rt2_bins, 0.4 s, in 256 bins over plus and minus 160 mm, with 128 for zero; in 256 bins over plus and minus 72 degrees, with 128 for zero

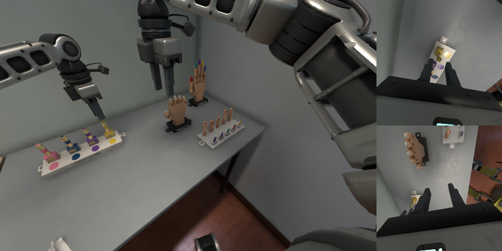R 470 -50 248, 0 0 -100, -87 -50 0, 44. L 573 189 133, 0 0 -100, -83 -56 0, 30. Base. Head -16 41. Camera 121 -23 401, 73 -21 -65, -27 -96 0

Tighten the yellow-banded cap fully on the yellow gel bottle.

0 128 128 128 128 128 128 154 128 128 124 128 128 128 185 128 128 128 128 128
